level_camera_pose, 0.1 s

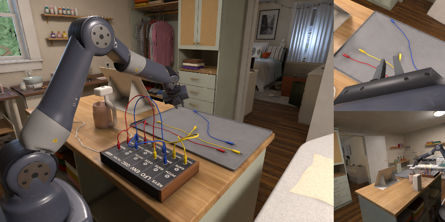R 59 315 946, 25 73 63, 96 -28 -5, 23. Base. Camera 470, 0 34 94, 100 1 0
R515579486525573563596472495023 B500500500

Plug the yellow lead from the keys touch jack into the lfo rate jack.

R526590491527569567596486476023
